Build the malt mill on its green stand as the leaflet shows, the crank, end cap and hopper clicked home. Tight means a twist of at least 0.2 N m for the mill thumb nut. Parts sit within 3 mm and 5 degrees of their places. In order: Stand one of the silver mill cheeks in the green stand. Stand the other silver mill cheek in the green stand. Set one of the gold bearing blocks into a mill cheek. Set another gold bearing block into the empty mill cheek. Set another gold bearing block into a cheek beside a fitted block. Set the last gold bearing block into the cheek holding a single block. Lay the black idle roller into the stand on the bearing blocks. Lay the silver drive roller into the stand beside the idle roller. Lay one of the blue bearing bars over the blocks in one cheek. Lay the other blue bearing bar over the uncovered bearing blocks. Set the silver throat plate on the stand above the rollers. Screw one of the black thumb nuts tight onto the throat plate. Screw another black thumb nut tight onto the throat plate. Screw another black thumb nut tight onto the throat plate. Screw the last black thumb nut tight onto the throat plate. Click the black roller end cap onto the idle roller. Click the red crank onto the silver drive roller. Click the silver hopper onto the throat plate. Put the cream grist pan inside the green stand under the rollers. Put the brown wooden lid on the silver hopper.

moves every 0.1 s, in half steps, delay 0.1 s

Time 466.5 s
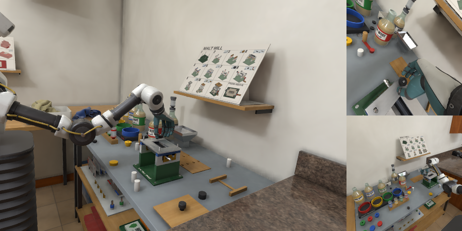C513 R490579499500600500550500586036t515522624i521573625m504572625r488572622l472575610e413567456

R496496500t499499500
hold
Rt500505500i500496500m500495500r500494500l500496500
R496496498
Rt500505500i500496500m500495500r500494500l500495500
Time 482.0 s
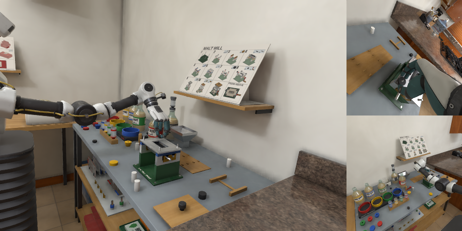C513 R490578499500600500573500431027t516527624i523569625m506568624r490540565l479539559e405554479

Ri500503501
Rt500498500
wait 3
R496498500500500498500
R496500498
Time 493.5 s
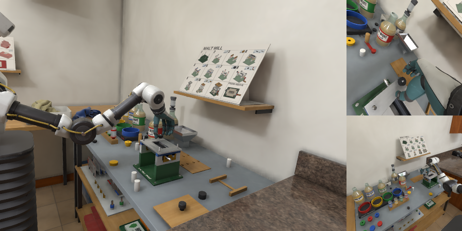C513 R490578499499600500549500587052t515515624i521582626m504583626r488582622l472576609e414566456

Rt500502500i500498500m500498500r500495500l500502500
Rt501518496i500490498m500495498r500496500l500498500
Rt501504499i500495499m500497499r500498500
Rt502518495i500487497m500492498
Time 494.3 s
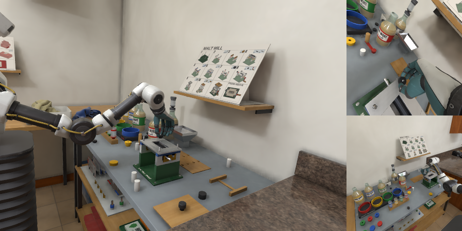C513 R490578498499600500549500587019t516533622i521566624m504566623r488568622l472570609e414566456

R498498504500500500500t499485502i500508501m500506502r500504500
Rt499493501i500503501m500502501
Rt500501500i500499500
Rm500499500
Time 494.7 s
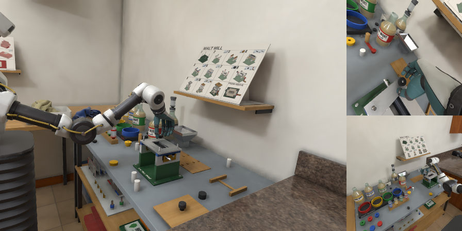C513 R490578499499600500548500588039t515519625i521574626m504572626r488572622l472573609e414566456

hold
R496498500
R498502500498500498500
hold
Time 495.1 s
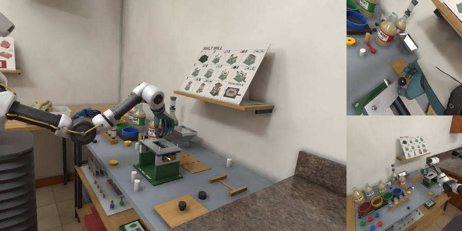C513 R490578499500600500548500588035t515521625i521572626m504571626r488572622l472574609e414566456

R496500500t500501500
hold
hold
hold
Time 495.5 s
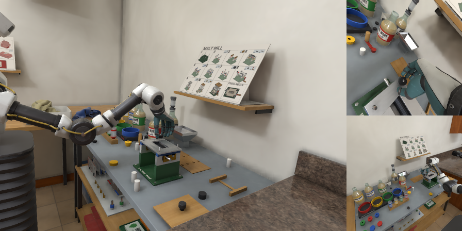C513 R490579499500600499548500588034t515522625i521572626m504571626r488572622l472574609e414567456

R493498520502500500500t500502500i500498500m500499500r500498500l500499500
R490498539
R497498546
R508496540m500499500
R524496529t500506499
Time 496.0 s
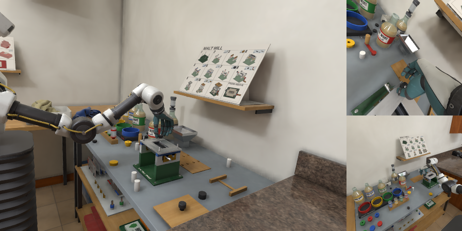C513 R490579504500600500548500587037t515519625i521570626m504570626r488570622l472573609e413566459

R537496512t498508499
R537496488t496508499
R528496466t492505499
R507498454t491500499
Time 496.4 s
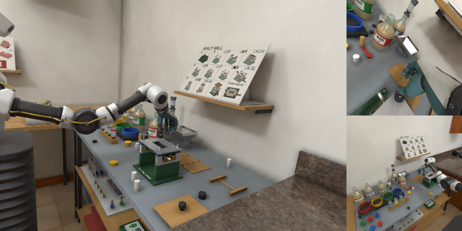C513 R496579507500600501548500588025t520530624i521570626m504570626r488570622l472573609e416556461

R486498457t492494500
R468500470t495490501
R459500488t500487503
R461498512t503489502
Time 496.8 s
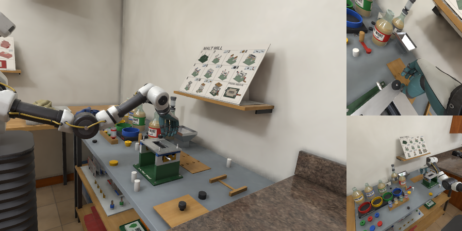C513 R495579500501600501549499587023t509532622i521570626m504570626r488570622l472573609e415562457

R468498530t506492502
R486498539t508497501
R504498538t508502501
R524496529t507507500
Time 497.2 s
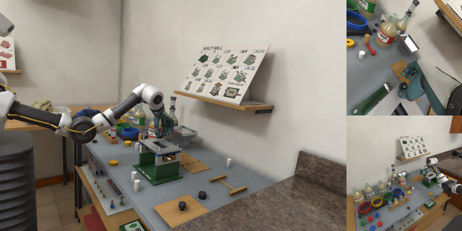C513 R490579505500600500548500587042t513513625i521570626m504570626r488570622l472573609e413564461

R535498512t503511499
R535496488t498513499
R528496468t494512499
R512496455t492507499
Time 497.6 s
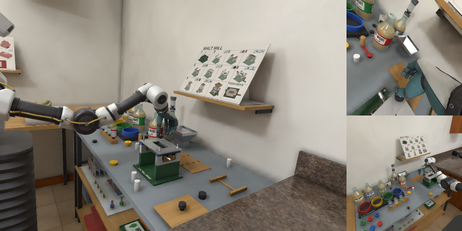C513 R495579507500600501548500588030t526525624i521570626m504570626r488570622l472573609e415557461

R489498455t489499500
R470500466t489491501
R461500482t490483504
R458500502t495476506
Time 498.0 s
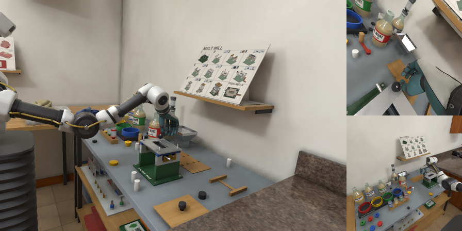C513 R495578501501600501549499587011t511544618i521570626m504570626r488570622l472573609e415564457

R463502522498500502500t501473507
R480508535t506475505
R500514538t512482503
R522514529t516489502
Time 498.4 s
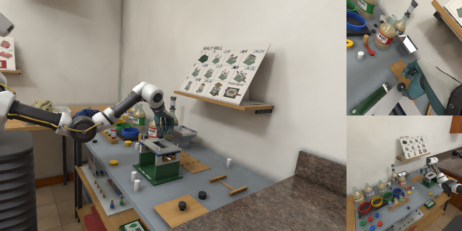C513 R490577504502600500549499587033t501521623i521570626m504570626r488570622l472573609e413565460

R533514512t519498502
R530512492t519507502
R521514475t515514501
R504514468t509519500
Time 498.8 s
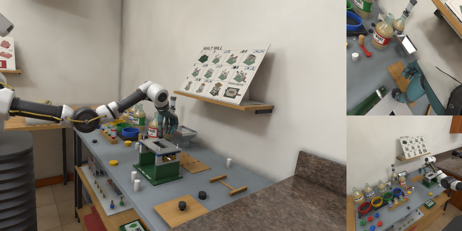C513 R496577506500600499549501587051t515503625i521570626m504570626r488570622l472573609e415555462

R486516467t504520499
R471516478t501517498
R464516492t499513499
R465514512t498508499
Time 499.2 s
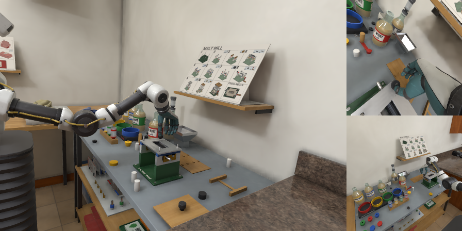C513 R495577500500600500549500587032t523523624i521570626m504570626r488570622l472573609e416560458

R469514528t498504500
R484514539t501502500
R498514544t505503500
R518514535t509507500
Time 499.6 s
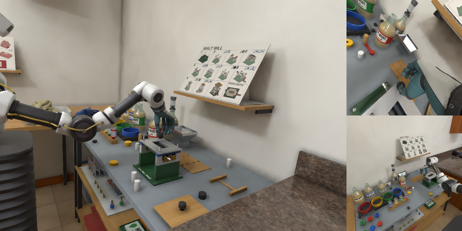C513 R491577503501600499549500587032t510523624i521570626m504570626r488570622l472573609e414564460

R529514522t511513499
R532514500t511520498
R527516482504500500500t507526497
R512516469t503531496
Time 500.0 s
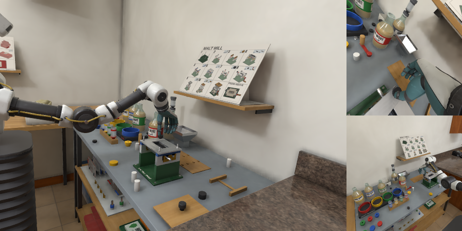C513 R495577505500600498549501587048t519507625i521570626m504570626r488570622l472573609e415555462

R494516466t498531495
R475516473t494528495
R461514490t492523495
R459514516t492516496
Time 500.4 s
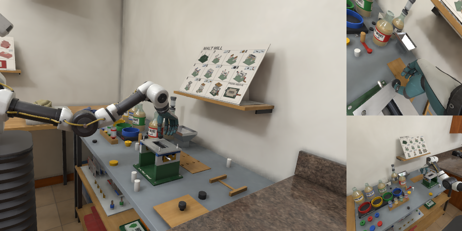C513 R493577499500600500549500587024t522530623i521570626m504570626r488570622l472573609e415564457

R464512538t495510498
R483512555t500506499
R503512562t506506499
R529512551t512510498
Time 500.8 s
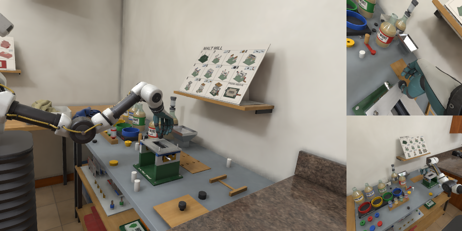C513 R489577502501600499550500587027t505527623i521570626m504570626r488570622l472573609e413566459

R544514530t515518498
R546514501t516527497
R537514478t511532495i500503500m500503500r500503500l500502500
R516514463t505536494
